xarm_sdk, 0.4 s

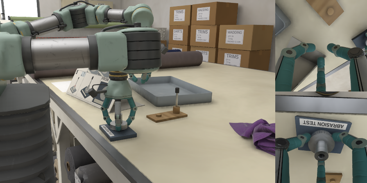R 441 25 34, 0 0 -100, 31 95 0, 50, tips 0 -33 146, 29 17 146, -29 17 146. L 577 185 148, 0 0 -100, -8 -100 0, 30, tips 0 23 146, 20 -11 146, -20 -12 146. Base. Camera 227 -770 339, 32 92 -23, 94 -33 1
right.set_servo_cartesian([440.8, 25.0, 34.1, -179.9, 0.0, 162.2])
right.set_gripper_position(301)
right.move_thumb(0.0, -32.6, 145.8)
right.move_index(29.3, 16.9, 146.0)
right.move_middle(-28.5, 16.8, 146.0)
left.set_servo_cartesian([577.4, 185.0, 147.8, 180.0, 0.2, -4.8])
left.set_gripper_position(181)
left.move_thumb(0.0, 23.5, 146.4)
left.move_index(19.7, -11.3, 146.2)
left.move_middle(-19.9, -11.9, 146.2)
base.move(0.0, 0.0, 0.0)

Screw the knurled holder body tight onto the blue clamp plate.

right.set_servo_cartesian([440.7, 24.8, 35.9, -179.8, -0.2, 188.5])
right.set_gripper_position(349)
right.move_thumb(0.0, -37.5, 146.2)
right.move_index(33.4, 19.0, 146.4)
right.move_middle(-32.5, 19.6, 146.4)
left.set_servo_cartesian([577.4, 184.7, 147.7, 180.0, 0.2, -4.8])
left.set_gripper_position(180)
left.move_thumb(0.0, 23.6, 146.4)
left.move_index(19.9, -11.3, 146.2)
left.move_middle(-19.4, -11.3, 146.4)
base.move(-0.2, 0.0, 0.0)
